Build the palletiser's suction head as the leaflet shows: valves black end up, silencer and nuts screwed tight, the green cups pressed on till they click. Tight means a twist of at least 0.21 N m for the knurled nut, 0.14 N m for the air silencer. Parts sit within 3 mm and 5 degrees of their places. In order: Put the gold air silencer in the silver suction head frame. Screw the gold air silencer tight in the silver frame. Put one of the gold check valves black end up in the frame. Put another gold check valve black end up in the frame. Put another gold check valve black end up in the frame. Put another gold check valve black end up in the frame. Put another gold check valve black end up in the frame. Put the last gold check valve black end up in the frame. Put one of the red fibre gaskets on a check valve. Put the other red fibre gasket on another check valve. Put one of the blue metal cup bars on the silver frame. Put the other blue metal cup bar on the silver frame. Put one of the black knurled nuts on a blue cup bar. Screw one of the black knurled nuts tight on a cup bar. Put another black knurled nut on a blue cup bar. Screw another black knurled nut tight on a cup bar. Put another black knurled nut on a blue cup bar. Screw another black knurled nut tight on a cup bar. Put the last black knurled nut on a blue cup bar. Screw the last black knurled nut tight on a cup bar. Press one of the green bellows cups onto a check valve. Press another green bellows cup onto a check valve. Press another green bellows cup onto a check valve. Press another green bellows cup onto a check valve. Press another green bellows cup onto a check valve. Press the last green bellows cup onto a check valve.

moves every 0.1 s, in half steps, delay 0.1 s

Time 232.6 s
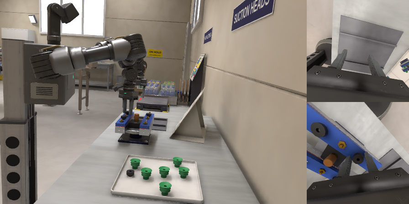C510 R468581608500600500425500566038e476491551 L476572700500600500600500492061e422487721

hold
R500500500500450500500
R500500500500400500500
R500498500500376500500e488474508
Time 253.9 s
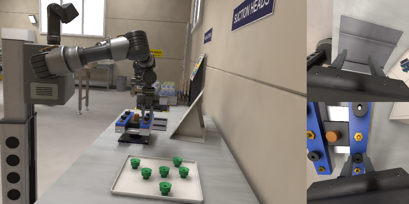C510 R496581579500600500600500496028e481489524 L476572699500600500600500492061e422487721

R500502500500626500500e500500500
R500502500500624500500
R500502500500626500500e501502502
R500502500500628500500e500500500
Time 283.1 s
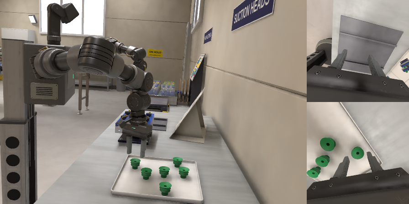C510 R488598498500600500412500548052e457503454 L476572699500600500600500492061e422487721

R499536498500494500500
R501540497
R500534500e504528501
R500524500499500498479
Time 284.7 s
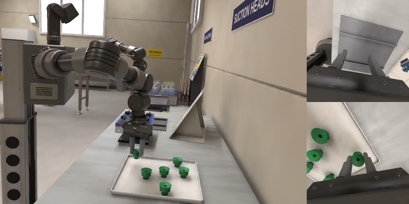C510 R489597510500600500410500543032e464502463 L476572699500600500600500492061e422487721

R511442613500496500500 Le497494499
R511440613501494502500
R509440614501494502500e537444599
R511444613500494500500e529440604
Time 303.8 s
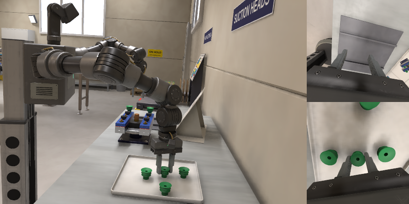C510 R517608484500600499407500464034e466510464 L476572700500600500600500492061e422486721

R499484504
R497466516
R491452548502498499500
R485450582500496500500
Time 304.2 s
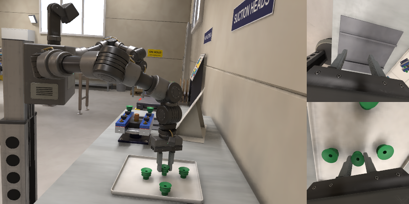C510 R517603486500600500407500464032e466507464 L476572699500600500600500492061e422486721

R483450606500496500500e518466534
R481452615500496500500
R481452619501496502500
R480454616501496502500
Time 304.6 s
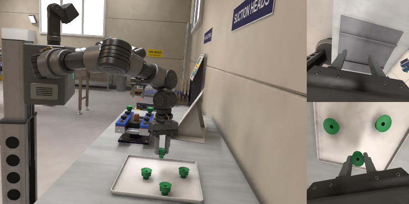C510 R513593508501600500408500461032e470500472 L476572700500600500600500492061e422486721

R478452618501494502500e530468568
R478454616e525448576
R480454616500496500500e523448581
R480454617500496500500e521460582
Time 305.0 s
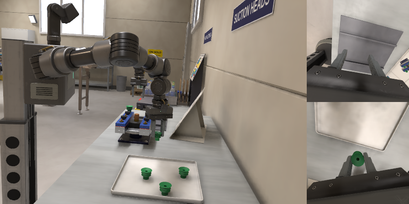C510 R508583532500600500409500458032e476491488 L476572699500600500600500492061e422486721

R480456617501496502500e519472584
R479460620503496501500e513462595
R480468622502494499500e507460604
R480476622e506472606
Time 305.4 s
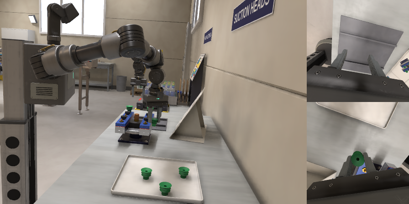C510 R504575556500600500411500455032e478484507 L476572699500600500600500492061e422486721

R478484623500496500500e506490606
R478492623501496502500e502500607
R481498609501496502500e497504599
R485500590500496500500
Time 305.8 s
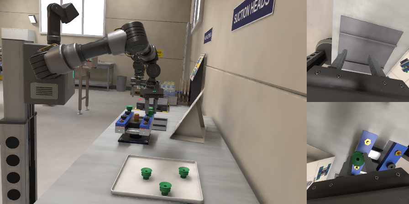C510 R499572581499600500412499453032e478483529 L476572700500600500600500492061e422486721

R489504559
R492508532502498499500
R498508511
hold
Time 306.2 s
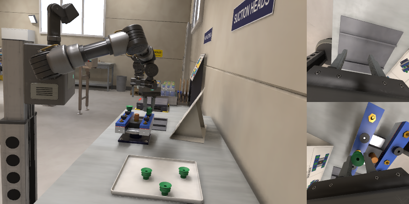C510 R497573593500600500413500451032e478484537 L476572700500600500600500492061e422486721

hold
hold
hold
R498506501
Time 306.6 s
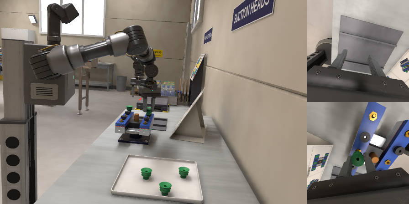C510 R497573593500600500413500451032e478484537 L476572700500600500600500492061e422486721

R498512501
R498516501
R500514500
hold
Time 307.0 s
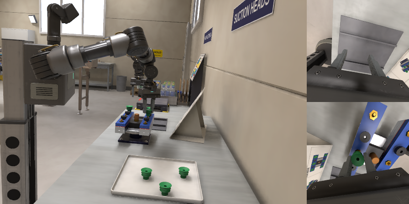C510 R497576593500600500413500451032e478486537 L476572700500600500600500492061e422486721

hold
R500504500500500500490
R500502500500500500490
R500502500500500500490
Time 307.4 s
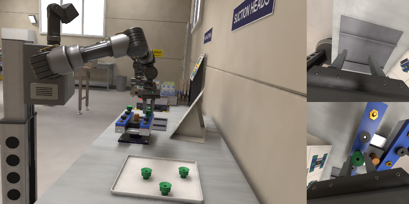C510 R497576593500600500413500451032e478486537 L476572700500600500600500492061e422486721

hold
R502504499
R502512499
R500520500
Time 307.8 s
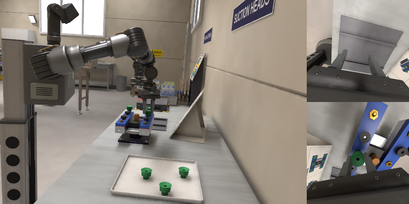C510 R497577593500600500413500451034e479487538 L476572700500600500600500492061e422486721

R500522500
R500522500
R500524500
R500522500
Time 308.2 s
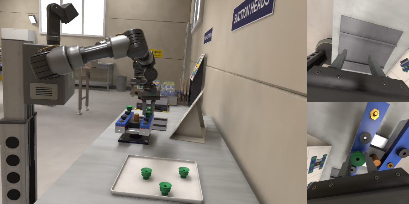C510 R497578593500600500413500451037e479488538 L476572699500600500600500492061e422486721

R500514500
R500504500
R500498500
R500492500
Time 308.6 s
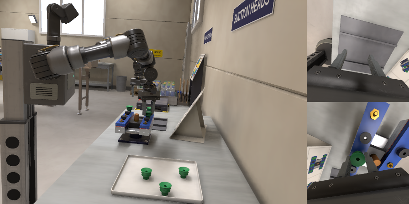C510 R497578593500600500413500451037e479488537 L476572699500600500600500492061e422486721

hold
hold
R500492500500500500514
hold
hold
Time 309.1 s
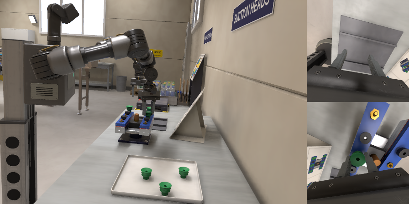C510 R497578593500600500413500451038e479487537 L476572700500600500600500492061e422486721

hold
R498498501
R500484500
R499466496
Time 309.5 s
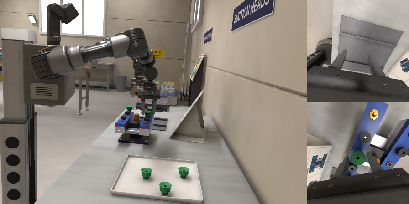C510 R497576593500600500413500451052e478486537 L476572700500600500600500492061e422486721

R500452481
R499450460500498500500
R501474425e496470429
R501502396500496500500
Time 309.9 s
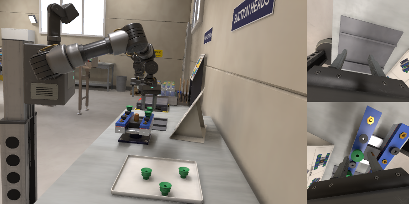C510 R497567588500600500413500450052e477480529 L476572700500600500600500492061e422486721

R504524380500496500500
R503532378500496500500
R501536379498496501500
R500536381498496501500
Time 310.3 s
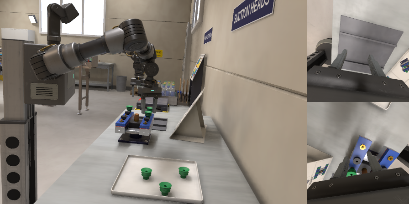C510 R498572563500600500414500448052e478482506 L476572699500600500600500492061e422486721

R500536381500496500500e481518399
R502536380500496500500
R502536380500496500500
R501536379498496501500
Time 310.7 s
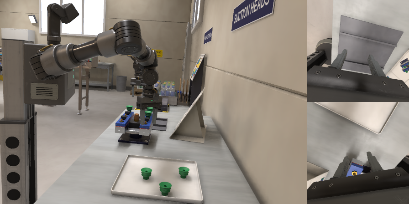C510 R498579539500600500416500446052e473487485 L476572700500600500600500492061e422486721

R501536379498496501500
R500534381500496500500e459520419
R502536380500496500500
R503534382
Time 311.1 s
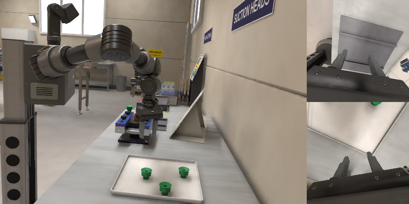C510 R499587514500600500418500443052e465492467 L476572699500600500600500492061e422486721

R502536380500496500500e452546426
R501534385e453544434
R500532394497496499500
R500526411
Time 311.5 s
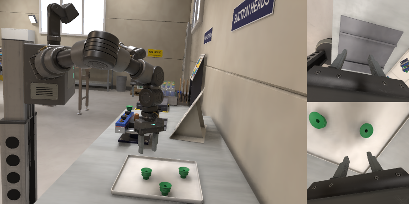C510 R500594490499600501419500441052e456500454 L476572699500600500600500492061e422486721

R499518439
R502510463500500500500
R501504485
hold
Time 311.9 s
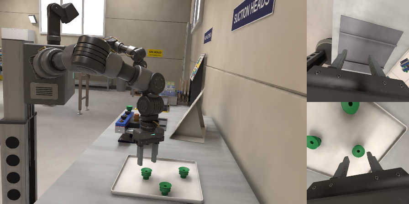C510 R500598478500600500420500440052e452503450 L476572699500600500600500492061e422486721

hold
R500498500
hold
R500506500500496500500
R500518500500494500500
